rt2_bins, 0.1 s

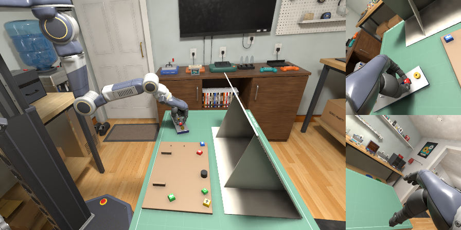R 485 -237 250, 64 -5 -77, 76 -6 64, 96, tips 15 -12 123, 21 106 124, 4 106 125, -13 107 122, -28 104 102. L 443 395 36, 0 1 -100, -78 -62 0, 3, tips 15 -33 124, 16 -58 126, 7 -45 65, -10 -42 58, -22 -41 52. Base. Camera 734 -234 471, -40 77 -49, 90 43 -7

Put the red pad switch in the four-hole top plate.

0 128 128 128 128 128 128 0 128 128 128 128 128 128 128 128 128 128 128 128 128 128 128 128 128 127 128 128 129 255 128 128 128 128 128 128 128 128 128 128 128 128 128 128 128 128 128 128
